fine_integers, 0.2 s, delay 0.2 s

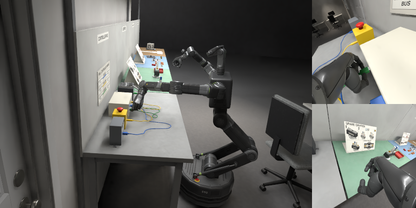R 451 -363 1124, 20 23 -95, 84 -54 5, 15, tips 17 26 107, 17 68 108, 7 43 74, -10 40 66, -21 39 59. L 654 365 900, 31 11 -94, 21 -98 -5, 4, tips 16 -33 106, 18 -59 109, 7 -45 63, -10 -43 56, -22 -42 51. Base. Camera 148 1899 1590, 19 -91 -36, -97 -23 7
45109,-36305,112380,-26373,-14470,-4427,1469,1731,2593,10658,1728,6778,10761,653,4346,7388,-990,3992,6617,-2102,3886,5948,65368,36468,89961,-30032,-3119,-4925,423,1638,-3306,10637,1836,-5923,10850,660,-4535,6273,-997,-4301,5580,-2173,-4159,5096,0,0,0

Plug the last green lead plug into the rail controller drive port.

45206,-36299,112342,-26378,-14474,-4424,1479,1736,2510,10638,1730,6771,10765,652,4338,7351,-996,3982,6613,-2073,3885,5948,65482,36415,90007,-30046,-3079,-4950,585,1642,-3121,10634,1856,-6002,10847,660,-4537,6265,-1025,-4246,5628,-2137,-4159,5103,9,-12,-3
